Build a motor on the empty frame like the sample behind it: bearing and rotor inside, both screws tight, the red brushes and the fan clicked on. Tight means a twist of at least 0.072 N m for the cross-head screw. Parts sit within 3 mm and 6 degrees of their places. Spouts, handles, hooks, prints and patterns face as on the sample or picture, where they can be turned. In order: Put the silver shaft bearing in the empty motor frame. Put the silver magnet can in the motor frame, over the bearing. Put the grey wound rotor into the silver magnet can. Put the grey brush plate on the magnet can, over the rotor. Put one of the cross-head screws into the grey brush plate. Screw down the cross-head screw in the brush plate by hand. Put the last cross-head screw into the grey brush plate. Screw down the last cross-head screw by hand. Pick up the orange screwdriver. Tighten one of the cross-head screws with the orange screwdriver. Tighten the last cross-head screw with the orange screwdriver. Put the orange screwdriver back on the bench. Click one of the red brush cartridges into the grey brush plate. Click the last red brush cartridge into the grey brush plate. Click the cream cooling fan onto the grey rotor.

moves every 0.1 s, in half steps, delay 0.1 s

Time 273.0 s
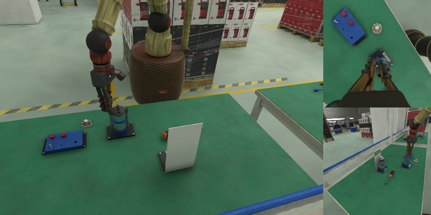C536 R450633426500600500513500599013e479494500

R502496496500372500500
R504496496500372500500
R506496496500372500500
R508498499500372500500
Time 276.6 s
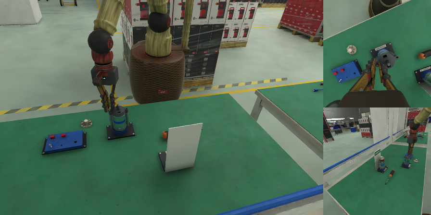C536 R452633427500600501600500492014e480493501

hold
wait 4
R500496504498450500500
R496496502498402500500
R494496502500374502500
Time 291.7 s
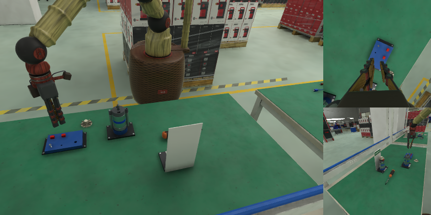C536 R402637403501600501423500564019e451521482

R457580483500436502500
R477574490500458502500
R490554495498480502500
R500526502
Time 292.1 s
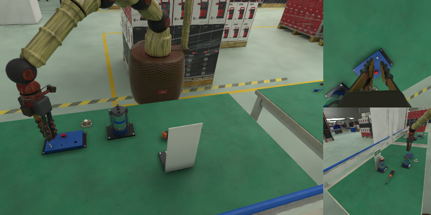C536 R394652399501600501405500530019e446534477

hold
hold
hold
hold
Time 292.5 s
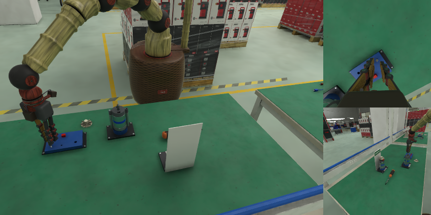C536 R394655400500600500404500529019e446535477

R502496500
hold
R502494500
hold
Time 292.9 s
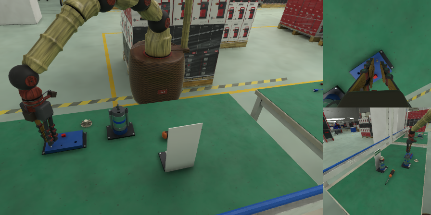C536 R394655399500600500404500529019e446535477

hold
hold
R502504502
R502514504
R502520504
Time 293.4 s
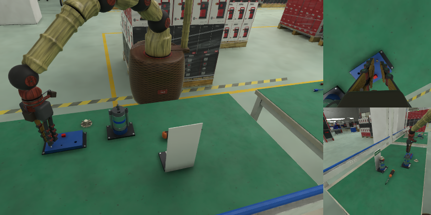C536 R394655399500600500404500530019e446536477

R502516504
R502506502
hold
hold
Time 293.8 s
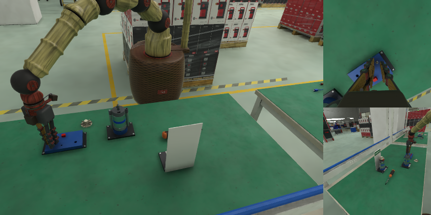C536 R394659399500600500404500530019e446537476

R502494502500500500481
hold
R502496502
hold
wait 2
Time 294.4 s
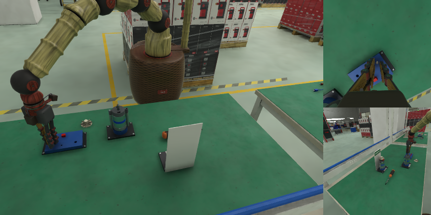C536 R394659399500600501404500530009e446537476

hold
hold
hold
hold
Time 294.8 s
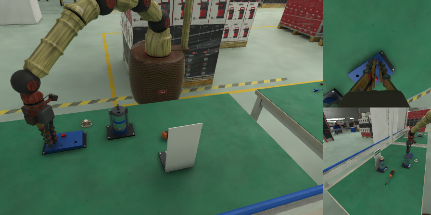C536 R394659399500600501404500530007e446537476

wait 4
R502496504
R502496506
hold
hold
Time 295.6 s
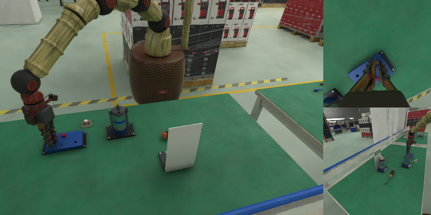C536 R394659399500600500404500529007e446537477

R502476504
R504456504500498500500
R512436503500492500500
R528436504500480500500
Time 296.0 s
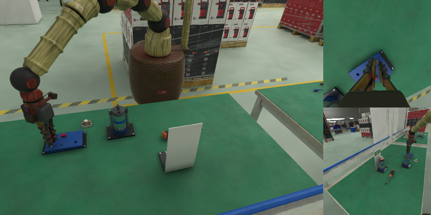C536 R394654400500600500404500529007e447532478

R556442502500460500500
R582450504502440500500
R602454504502428500500
R604456506502424500500
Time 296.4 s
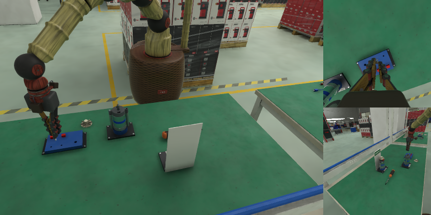C536 R404644400500600500400500504007e453524480

R604456510500422498500
R603456516500420498500
R600454524500418498500
R598454532502418500500
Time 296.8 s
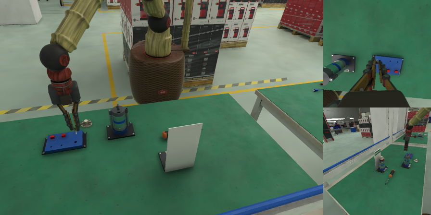C536 R427635402499600500416499446007e467508485

R595456541502418498500
R593456549502418498500
R588456559502420498500
R583454565500422498500
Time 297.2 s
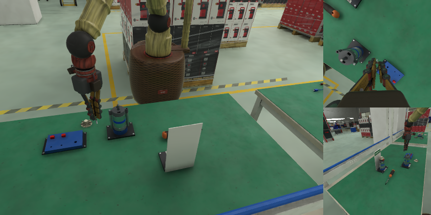C536 R446627410499600500458500409007e478496494

R579456568500422498500
R577460570502422500500
R573482568502426500500
R564508559502436498500
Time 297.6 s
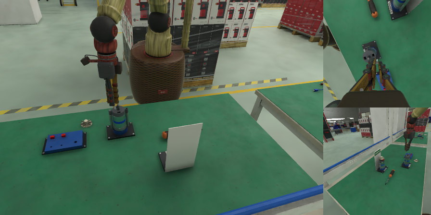C536 R461619424499600500511500401007e487486507

R541530539502458498500
R517536519
R504524504500496500500
R500510502
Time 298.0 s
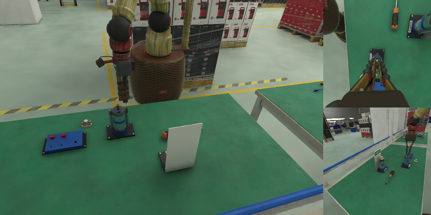C536 R468625430500600501535501406007e489487507

hold
hold
hold
R500500504
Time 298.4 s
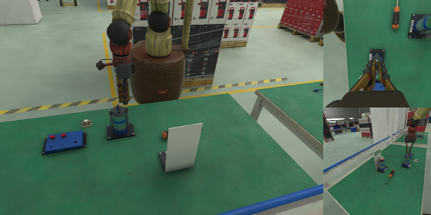C536 R468626430500600500536500407007e489487507

R498504504
R500506504
R500508502
R502514502
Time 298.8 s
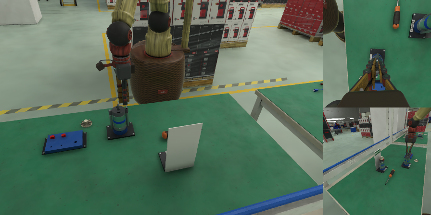C536 R468627430500600500535500407007e488487507

R502518502
R502518502
R502514502
R502512502
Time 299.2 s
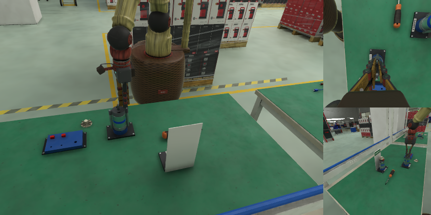C536 R468631430500600500535500406007e488489505

R502508502
hold
R502506506
hold
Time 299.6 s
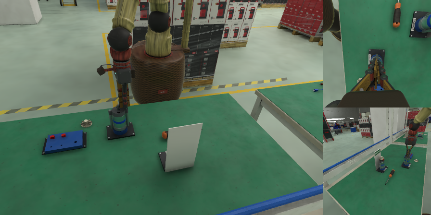C536 R468632431500600498535498406000e488489505

hold
hold
R502498502
R502492502500500500510
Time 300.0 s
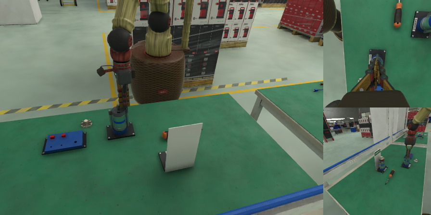C536 R468632430500600500535500406000e488490504

R502486500
R502482500
hold
hold
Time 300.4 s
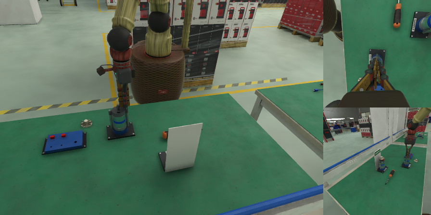C536 R468630430500600500535500406006e488489505

R502496502
hold
hold
hold
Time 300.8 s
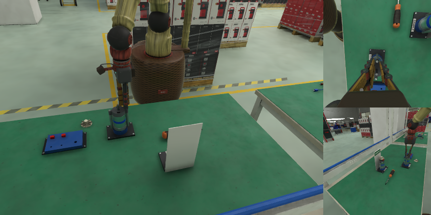C536 R468630430500600500535500406016e488489505

R502500502
R500506502
R500510502
R500510500
hold
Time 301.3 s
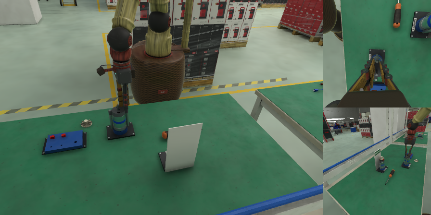C536 R468632430500600500535501406016e488490504

hold
hold
R502496504500500500484
hold
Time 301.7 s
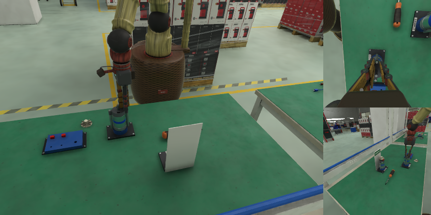C536 R468632430500600500535500406016e487490504

hold
hold
hold
hold
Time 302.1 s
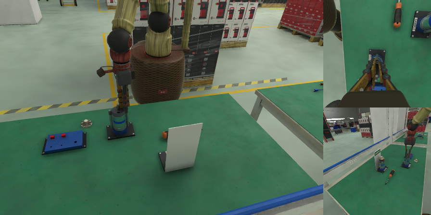C536 R468633430500600501535501406008e487490503

hold
hold
hold
hold
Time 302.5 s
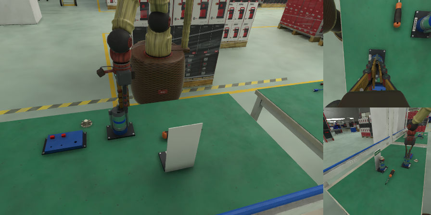C536 R468633430500600501535501406007e487490503

R502498500
R502500500
hold
hold
R502498504498546500500
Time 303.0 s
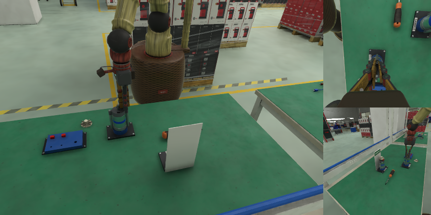C536 R468633430500600501535501407007e487490503

R502496506498594500500
R501496508498620500500
R503496508500622500500
R503496508500624500500
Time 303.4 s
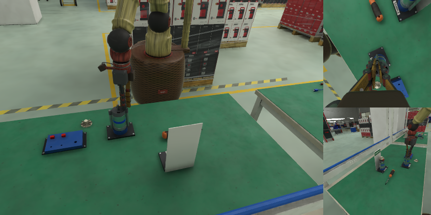C536 R468633431500600500466500406007e487490504

R506496506500624500500
R506496506500622500500
R508496505500622500500
R508496503498622500500
